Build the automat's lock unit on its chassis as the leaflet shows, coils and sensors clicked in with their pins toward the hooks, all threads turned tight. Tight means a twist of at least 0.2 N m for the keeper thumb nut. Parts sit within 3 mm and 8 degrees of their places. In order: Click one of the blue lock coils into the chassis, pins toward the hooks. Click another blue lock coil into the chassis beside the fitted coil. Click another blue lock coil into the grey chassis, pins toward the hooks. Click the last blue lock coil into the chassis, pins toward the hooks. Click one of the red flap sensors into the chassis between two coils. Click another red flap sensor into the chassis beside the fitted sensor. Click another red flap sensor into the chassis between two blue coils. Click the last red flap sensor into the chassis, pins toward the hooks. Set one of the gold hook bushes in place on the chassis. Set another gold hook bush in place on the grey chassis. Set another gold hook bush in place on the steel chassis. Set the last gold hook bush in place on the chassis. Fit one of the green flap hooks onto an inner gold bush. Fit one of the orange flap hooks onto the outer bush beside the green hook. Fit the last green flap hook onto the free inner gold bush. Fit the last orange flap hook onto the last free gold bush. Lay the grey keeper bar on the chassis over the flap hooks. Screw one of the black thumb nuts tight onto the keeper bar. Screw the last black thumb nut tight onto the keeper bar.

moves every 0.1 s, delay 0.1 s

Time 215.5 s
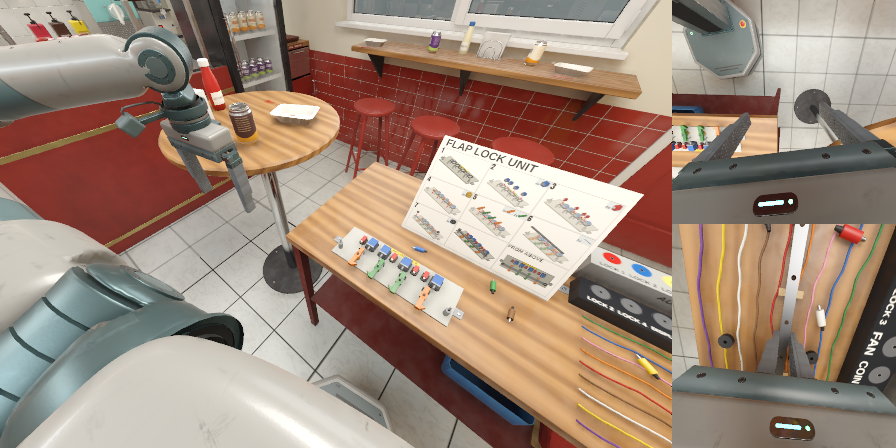C548 R713641223500600500562500579017e655554163 L437588348500600500412500547128e359529314

hold
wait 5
R500488499
R497478500
R485467508
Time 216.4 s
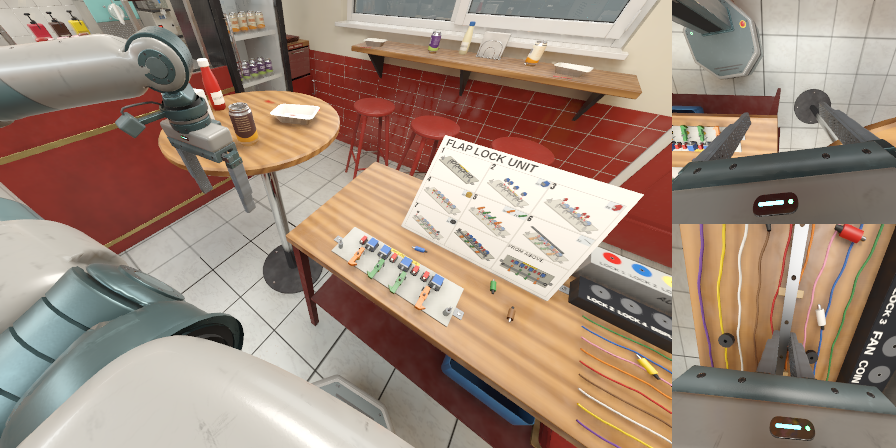C548 R713639223500600500562500579017e654553163 L437588348500600500412500547128e359529314

R468463518
R451469529
R438479537
R430489541
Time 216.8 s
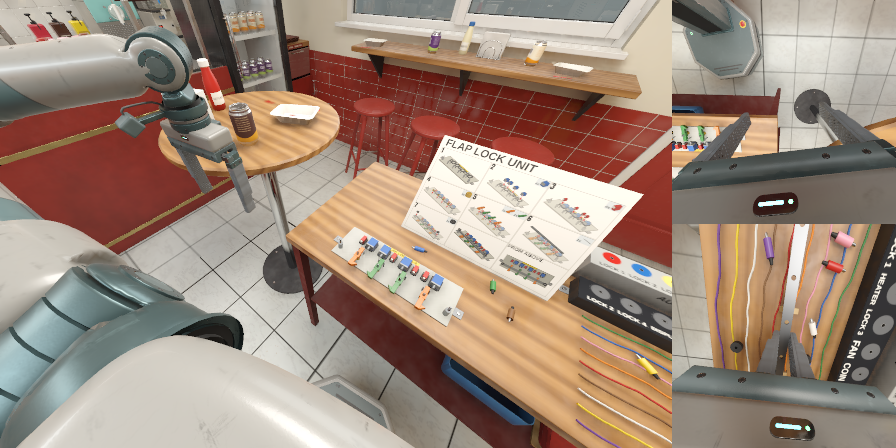C548 R701629230501600500562500578017e653553160 L437588348500600500412500547128e359529315

R427494543
R426497543
R426497544
R425497545
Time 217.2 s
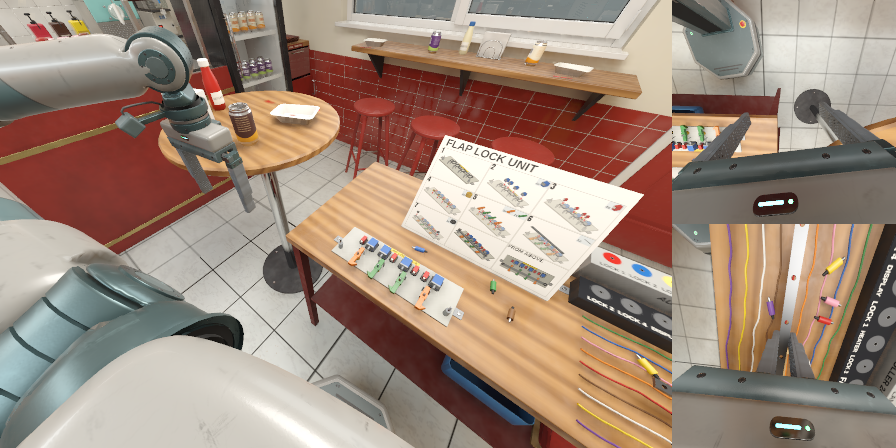C548 R675628245501600500562500578017e654552162 L437588348500600500412500547128e360529315

R425497545
R425497545e515496539 Le500500500
R426498544e516494546
R426497544
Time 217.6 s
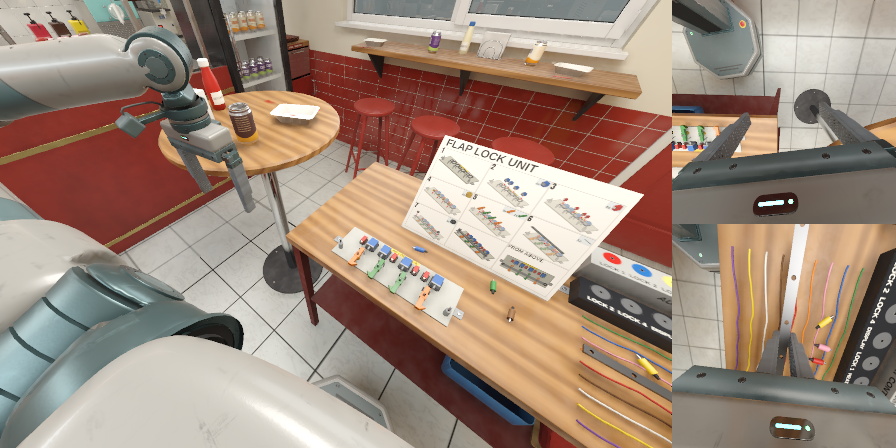C548 R655627258501600500562500578017e659552173 L437588348500600500412500547128e360529314

R426497544
R425498544
R425498544e512495574
R426498543e507494582
